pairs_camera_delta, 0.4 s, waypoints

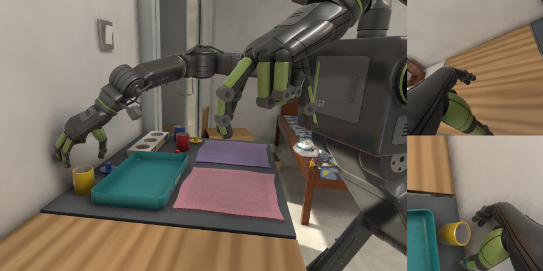R -301 56 701, -21 82 53, -81 16 -56, 66, tips 15 7 125, 23 89 126, 6 87 125, -10 40 65, -21 39 59. L 81 -15 340, -2 96 28, 96 -6 28, 96, tips 15 12 123, 24 -105 124, 6 -106 125, -10 -40 66, -21 -39 60. Base. Camera 346, 2 -96 -28

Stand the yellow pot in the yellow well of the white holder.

R: position x=-4 y=+3 z=+0 rotation rx=-0.1 ry=-0.5 rz=+0.3 grip=+4 thumb thumb_x=+0 thumb_y=-3 thumb_z=+0 index index_x=+0 index_y=+1 index_z=-1 middle middle_x=+0 middle_y=+2 middle_z=+0 ring ring_x=+0 ring_y=+0 ring_z=+1 little little_x=+0 little_y=+0 little_z=+1 | L: position x=+1 y=+0 z=+0 thumb thumb_x=+0 thumb_y=+0 thumb_z=+0 index index_x=+0 index_y=+0 index_z=+0 middle middle_x=+0 middle_y=+0 middle_z=+0 ring ring_x=+0 ring_y=+0 ring_z=+0 little little_x=+0 little_y=+0 little_z=+0 | base forward=+0 left=+0 turn_left=+0.0
